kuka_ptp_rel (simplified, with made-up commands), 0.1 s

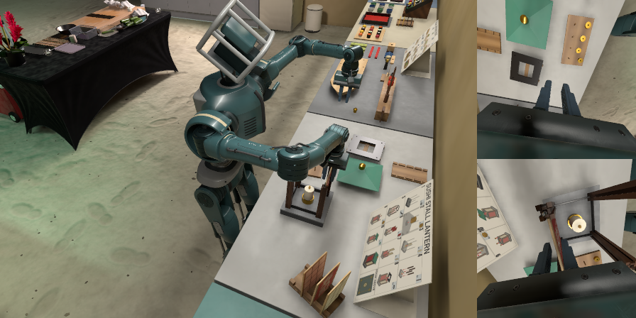R joints 99 14 -106 94 -82 75 -11, 432 -2 204, 0 0 -100, -100 2 0, 21. L joints 117 76 -103 107 100 -100 -59, 397 387 326, -1 0 -100, -100 1 1, 21. Torso joints 485. Base. Camera 502 -935 1086, -33 67 -66, 91 41 -4

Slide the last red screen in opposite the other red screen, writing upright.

R: PTP_REL {A1 1.33, A2 2.04, A3 0.79, A4 1.20, A5 1.01, A6 1.17, A7 -0.41}
R: GRIP(25.7)
L: PTP_REL {A1 0.00, A2 -0.07, A3 0.00, A4 0.00, A5 0.01, A6 -0.01, A7 0.06}
